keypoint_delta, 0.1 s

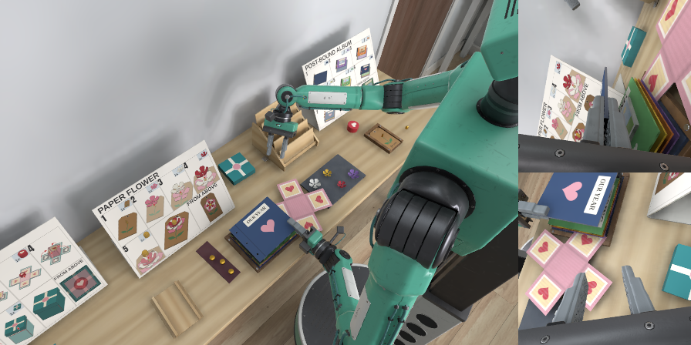R 75 1071 864, -14 81 -56, -92 10 38, 40. L 129 1179 644, -69 0 72, 10 99 9, 3. Base. Camera 2068, 1 81 59, 100 -1 0

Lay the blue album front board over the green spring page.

R494505488506515521500503507 L500500500500495500501504501 B500500500
